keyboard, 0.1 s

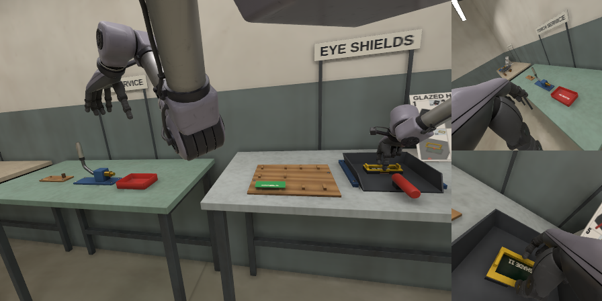R 579 347 847, -7 100 3, 41 0 91, 26, tips 14 18 124, 23 73 124, 5 45 63, -12 43 56, -28 40 51. L -333 40 698, -4 97 24, 83 17 -53, 96, tips 15 12 123, 26 -105 124, 5 -106 125, -16 -106 122, -40 -102 103. Base. Camera 371, -3 26 96, 100 10 0

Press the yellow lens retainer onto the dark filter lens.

R> d1 r4 w1 x15
